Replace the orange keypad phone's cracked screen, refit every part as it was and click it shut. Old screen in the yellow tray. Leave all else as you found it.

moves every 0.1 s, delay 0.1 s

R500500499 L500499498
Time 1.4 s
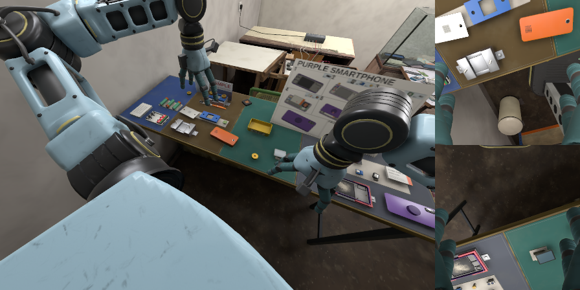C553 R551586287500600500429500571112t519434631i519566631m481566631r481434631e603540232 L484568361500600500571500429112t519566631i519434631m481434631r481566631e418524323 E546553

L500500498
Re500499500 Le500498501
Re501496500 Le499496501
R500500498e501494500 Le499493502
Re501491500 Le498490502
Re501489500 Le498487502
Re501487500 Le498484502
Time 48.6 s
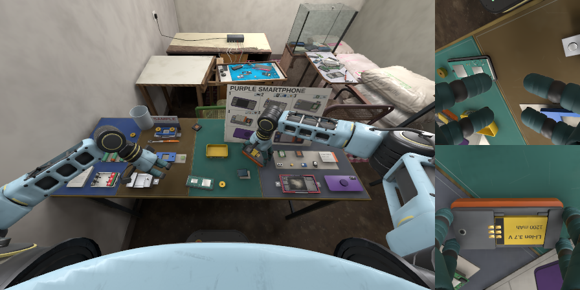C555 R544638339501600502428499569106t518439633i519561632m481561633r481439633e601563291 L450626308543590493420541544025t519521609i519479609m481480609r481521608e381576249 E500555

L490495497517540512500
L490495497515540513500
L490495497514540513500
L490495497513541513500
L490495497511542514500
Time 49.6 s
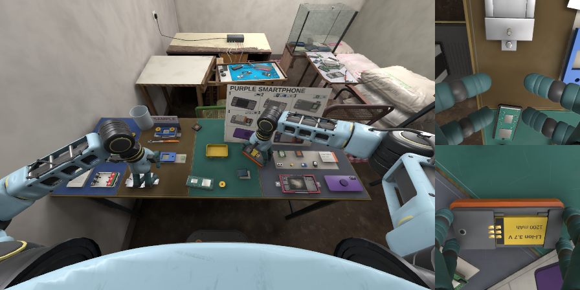C554 R544639339501600502428499569106t518439633i519561632m481561633r481439633e601563291 L441623306504600499503501600026t519521609i519479609m481479609r481521609e382574255 E500555

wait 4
Rt500524504i500460503m500461503r500539503
Rt500522504i500465504m500467504r500533504
Rt500513503i500479504m500479504r500521504
Rt500501500i500495501m500496501r500504501
Rt500495499i500504499m500504499r500496499
Rt500496499m500504499r500496499
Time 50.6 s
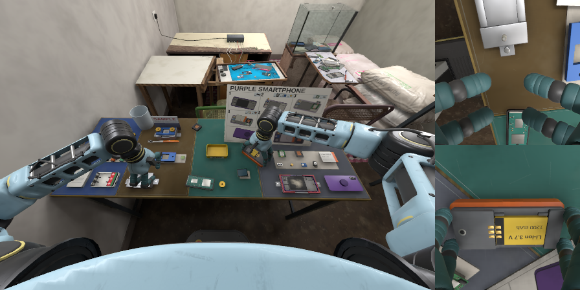C554 R544639339501600502428499569109t518438632i519563632m481563632r481437632e601563291 L440623306500600500515500599026t519521609i519479609m481479609r481521609e382573256 E500555

Rm500503499r500497499
hold
hold
R500489499
R500480499
R500477499
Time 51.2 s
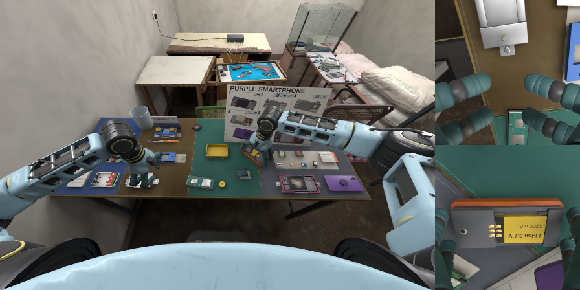C555 R544637339501600502428499569112t518434631i519566631m481566631r481434631e601563291 L440623306500600500515500599026t519521609i519479609m481479609r481521609e382573256 E500555

R500481498
hold
hold
hold
hold
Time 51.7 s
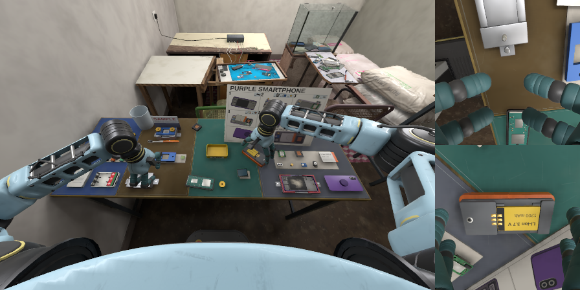C554 R544632339501600502428499569112t518434631i519566631m481566631r481434631e602561291 L440623306500600500515500599026t519521609i519479609m481479609r481521609e382573256 E500555

R496499496500502500500t500506500i500494500m500494500r500506500
R491499493500505500500t500512500i500488500m500488500r500512500
R483499488500510500500r500512500
R476500483500513500500t500510499i500490499m500489499r500511499
R470500479500516501500t500511500i500490500m500489500r500511500
R467500477499517501500t500511496i500489498m500489497r500511496
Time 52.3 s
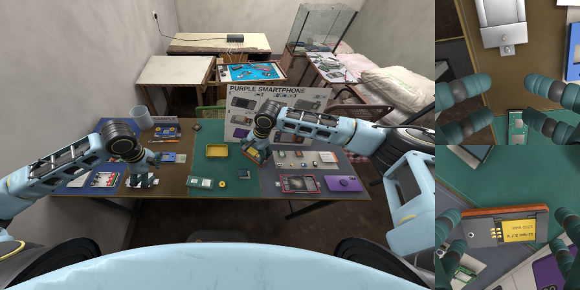C554 R539631335501600502436499576088t518448631i519553631m481552631r481448631e601561292 L440623306500600500515500599026t519521609i519479609m481479609r481521609e382573256 E500555

R466499476499518501500t500512489i500489492m500488491r500512490e484504510
R466499476499519501500t500517483i500487487m500486486r500515485
R466499476500519501500t500514485i500484483m500484484r500515484
R466499476500519501500t500510489i500487486m500487487r500512487
R466500476500519501500t500503495i500491490m500495493r500505494
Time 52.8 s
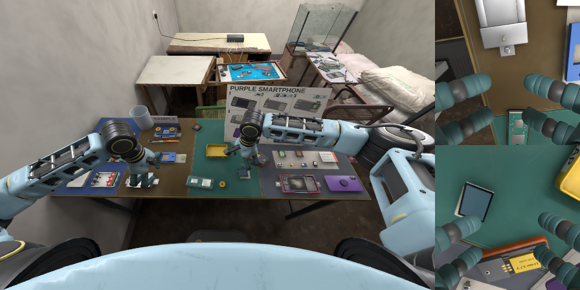C554 R525631326501600501457499590045t519471614i519533618m481532617r481469616e595563295 L440623306500600500515500599026t519521609i519479609m481479609r481521609e382573256 E500555

R466500475500518501500t500502498i500496496m500497496r500503497
R466500476500518501500i500498499m500498499r500502499
R466499476500518501500t500506497i500493497m500492496r500509496
R466499476499519501500t500502499i500498499m500498499r500503499
R466500475499519501500t500499500i500501499m500501499r500499499
